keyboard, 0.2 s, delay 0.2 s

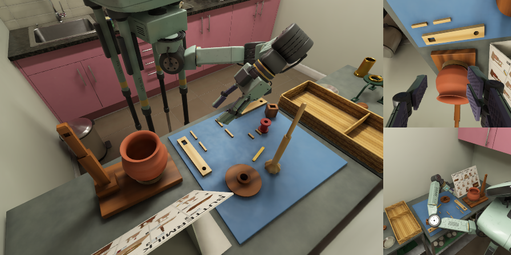R 76 399 438, -64 76 -10, 26 10 -96, 55. Base. Camera 622, -3 73 68, 100 4 0

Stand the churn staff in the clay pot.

> d45 f2 w2 k1 q2 j7
